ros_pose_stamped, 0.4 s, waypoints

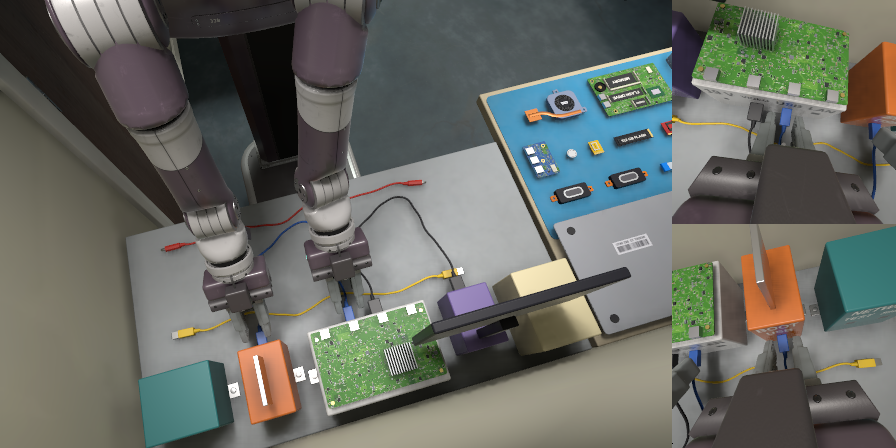R 558 -169 76, 64 -1 -77, -1 -100 0, 26. L 554 -9 73, 64 0 -76, 0 -100 0, 26. Base. Camera 684 -57 813, -34 8 -94, 27 96 -1
right_pose: {position: {x: 0.5577, y: -0.1688, z: 0.0762}, orientation: {x: 0.941, y: -0.005, z: 0.337, w: 0.003}}
right_gripper: {position: 0.0257}
left_pose: {position: {x: 0.5543, y: -0.0089, z: 0.0729}, orientation: {x: -0.939, y: 0.003, z: -0.343, w: 0.001}}
left_gripper: {position: 0.0257}
base: {forward: 0.0000, left: 0.0000, turn_left: 0.000}

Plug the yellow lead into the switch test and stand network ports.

right_pose: {position: {x: 0.5280, y: -0.2111, z: 0.0962}, orientation: {x: 0.916, y: -0.221, z: 0.326, w: 0.081}}
left_pose: {position: {x: 0.5253, y: 0.0634, z: 0.0961}, orientation: {x: -0.918, y: -0.196, z: -0.337, w: 0.074}}
